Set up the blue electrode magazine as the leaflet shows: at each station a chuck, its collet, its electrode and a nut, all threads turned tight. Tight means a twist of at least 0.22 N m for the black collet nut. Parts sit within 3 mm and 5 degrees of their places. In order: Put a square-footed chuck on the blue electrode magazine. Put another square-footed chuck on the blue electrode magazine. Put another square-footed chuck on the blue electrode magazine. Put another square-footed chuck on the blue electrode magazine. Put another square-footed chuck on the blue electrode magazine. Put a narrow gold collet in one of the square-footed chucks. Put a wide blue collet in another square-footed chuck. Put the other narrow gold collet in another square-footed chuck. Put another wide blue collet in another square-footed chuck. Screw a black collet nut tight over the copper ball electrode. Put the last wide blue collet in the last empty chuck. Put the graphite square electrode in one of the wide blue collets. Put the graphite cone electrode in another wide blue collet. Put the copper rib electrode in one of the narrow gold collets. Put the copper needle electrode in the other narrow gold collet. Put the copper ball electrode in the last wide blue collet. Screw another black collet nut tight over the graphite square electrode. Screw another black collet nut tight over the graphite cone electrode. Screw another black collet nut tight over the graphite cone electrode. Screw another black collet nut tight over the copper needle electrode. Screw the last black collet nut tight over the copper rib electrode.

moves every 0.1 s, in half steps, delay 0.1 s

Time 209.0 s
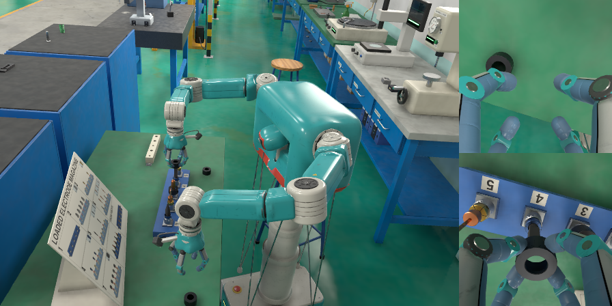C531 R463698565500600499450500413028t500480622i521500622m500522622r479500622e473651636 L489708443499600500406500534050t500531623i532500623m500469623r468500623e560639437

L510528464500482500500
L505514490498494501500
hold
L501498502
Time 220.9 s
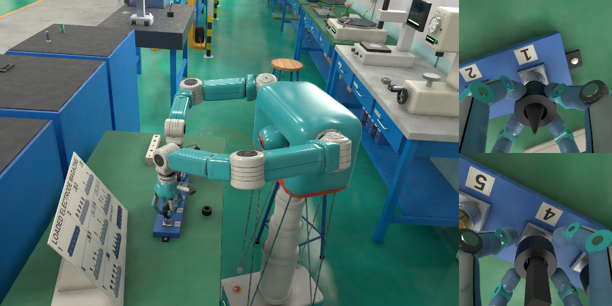C531 R463715566500600500466500406047t500470623i530500623m500530623r470500623e473654637 L465711508500600500544500410028t500520621i521500621m500479622r479500621e524640470

L500508500
L500508500
L502508499
L503508501
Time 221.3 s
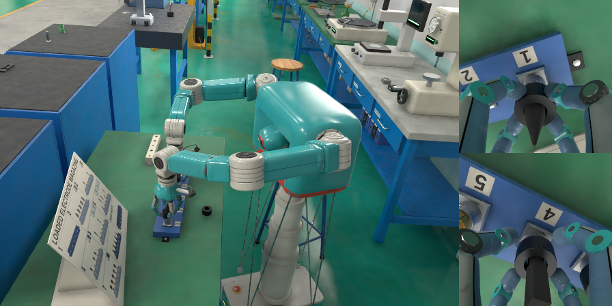C531 R463715566500600500466500406047t500470623i530500623m500530623r470500623e473654637 L464714508500600500544500410028t500520621i521500621m500479622r479500621e524641471

L503508501
L503508501
L502504499
hold
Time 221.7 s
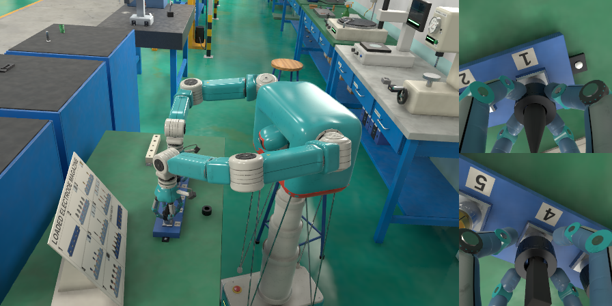C531 R463715566500600500466500406047t500470623i530500623m500530623r470500623e473654637 L464716508500600500545500410028t500520621i521500621m500479622r479500621e524642471

L502496499
hold
hold
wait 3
Rt500507501i493500501m500494500r508500501 L503498501501548502500
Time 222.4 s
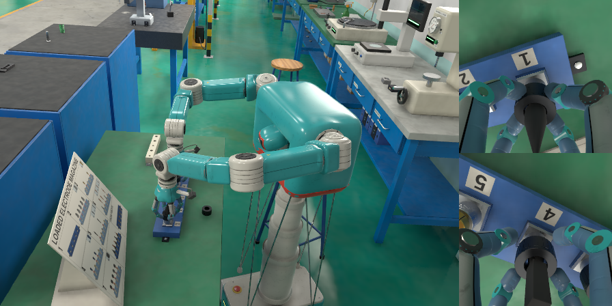C531 R463715566500600500466500406047t500470623i530500623m500530623r470500623e473654637 L464716508500600500544500410028t500520621i521500621m500479622r479500621e524642471

R503496501500502500500t500510501i490500501r510500501 L503500501501596502500
Rt500505500i496500500r505500500 L502500499500614500500
Rt500505500i494500500m500494500r505500500 L502500499498616501500
R502498499t500503498i495500498m500495498r506500497 L503500501498616501500
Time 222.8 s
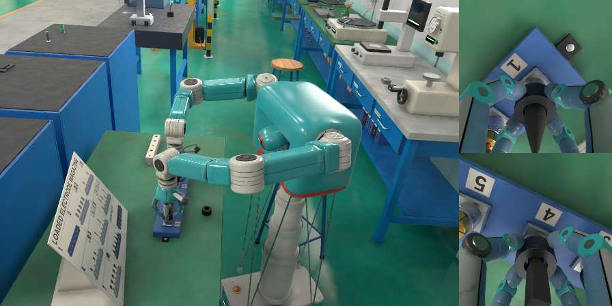C531 R463715566500600500466500406035t500477624i524500624m500525623r476500624e473654637 L465716508500600500490500400028t500520621i521500621m500479622r479500621e524643470

R502500499500508500500t500507497i489500496m500490496r512500495 L503500501498616501500
R502500499500548500500t500510495i485500493m500486493r516500492 L503500501500616500500
R502500499500592500500t500510496m500486494 L503500501500616500500
R502498499502612499500t500511495i484500492m500485493r517500492 L503500501498616501500
